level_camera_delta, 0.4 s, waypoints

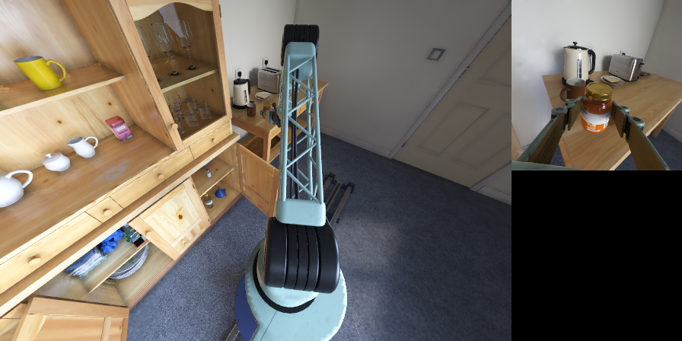R 92 691 1246, -23 35 91, 97 0 25, 70. Camera 1584, 0 74 67, 100 0 0

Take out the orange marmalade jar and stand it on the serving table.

R534511577500519500490
